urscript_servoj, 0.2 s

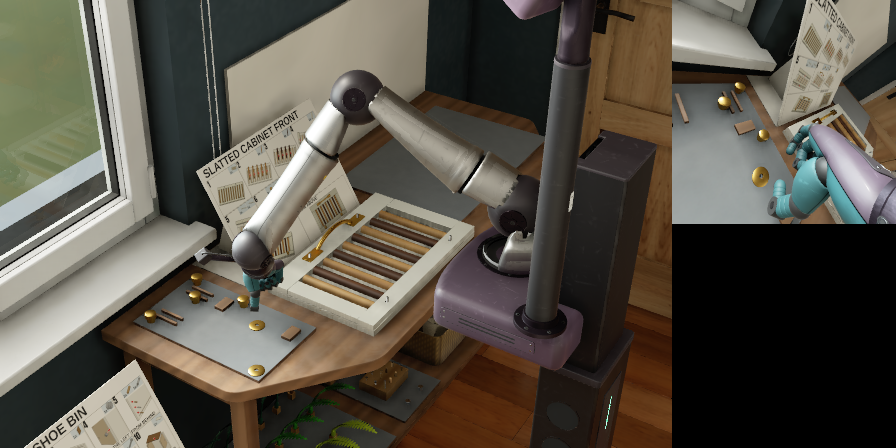R joints -12 63 25 88 103 -61 -39, 559 153 76, 0 0 -100, 52 -86 0, 24, tips 16 19 107, 16 74 108, 6 43 74, -10 40 66, -21 39 60. Torso joints 745. Base. Camera -540 1453 1382, 47 -69 -55, -83 -56 -1
servoj([-0.2088, 1.0935, 0.4360, 1.5391, 1.8060, -1.0731, -0.6871])
rq_move(190)
set_thumb([0.016, 0.019, 0.107])
set_index([0.016, 0.074, 0.108])
set_middle([0.006, 0.043, 0.074])
set_ring([-0.010, 0.040, 0.066])
set_little([-0.021, 0.039, 0.060])
set_torso([0.745])
set_base([0.000, 0.000, 0.0000])

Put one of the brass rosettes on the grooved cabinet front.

servoj([-0.2387, 1.2006, 0.4072, 1.4790, 1.7682, -1.0488, -0.6307])
set_thumb([0.016, 0.020, 0.107])
set_index([0.016, 0.073, 0.107])
set_little([-0.021, 0.038, 0.059])
set_base([0.000, 0.000, -0.0001])
